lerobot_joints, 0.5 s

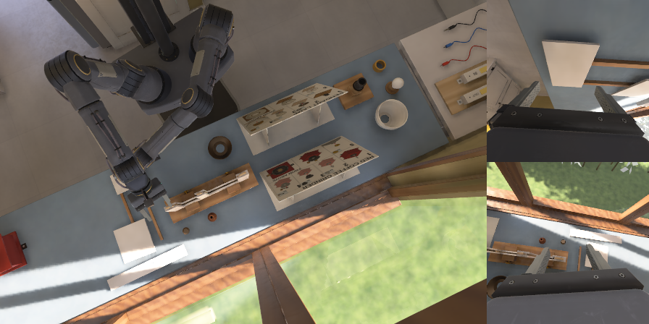R joints -18 12 -30 99 -23 31 -6, 546 -353 355, 58 -13 -81, 4 -98 18, 72. L joints -44 96 35 52 141 -31 -27, 305 -445 75, -10 -58 -81, 98 -18 1, 110. Torso joints 589. Base. Camera 704 -101 1520, -12 7 -99, 56 83 0
{"right_j1.pos": -18.2, "right_j2.pos": 12.4, "right_j3.pos": -30.1, "right_j4.pos": 98.8, "right_j5.pos": -22.7, "right_j6.pos": 31.3, "right_j7.pos": -5.6, "right_grip.pos": 65, "left_j1.pos": -44.5, "left_j2.pos": 95.9, "left_j3.pos": 34.8, "left_j4.pos": 51.7, "left_j5.pos": 140.7, "left_j6.pos": -31.0, "left_j7.pos": -27.2, "left_grip.pos": 100, "t1.pos": 588.7, "forward.pos": 0.0, "left.pos": 0.0, "turn_left.pos": 0.0}

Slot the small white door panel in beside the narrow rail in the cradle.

{"right_j1.pos": -18.2, "right_j2.pos": 12.6, "right_j3.pos": -29.8, "right_j4.pos": 97.6, "right_j5.pos": -22.3, "right_j6.pos": 32.8, "right_j7.pos": -6.0, "right_grip.pos": 65, "left_j1.pos": -44.9, "left_j2.pos": 96.7, "left_j3.pos": 35.1, "left_j4.pos": 50.4, "left_j5.pos": 141.2, "left_j6.pos": -30.9, "left_j7.pos": -26.3, "left_grip.pos": 100, "t1.pos": 588.6, "forward.pos": 0.0, "left.pos": 0.0, "turn_left.pos": 0.0}
